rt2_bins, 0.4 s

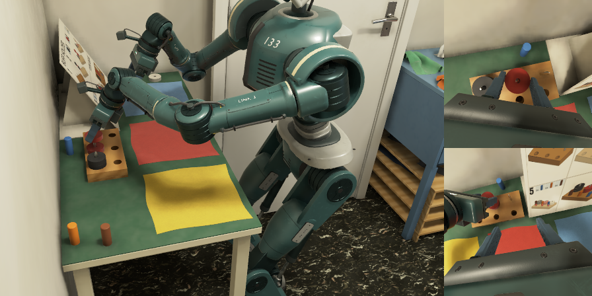R 450 -241 965, 49 0 -87, 0 -100 0, 75. L 571 -144 874, 45 -21 -87, -42 -91 0, 51. Base. Camera 572 1035 1583, -27 -79 -55, -95 30 4

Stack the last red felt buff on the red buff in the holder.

0 128 128 128 128 128 128 81 128 127 120 128 128 128 146 128 128 128
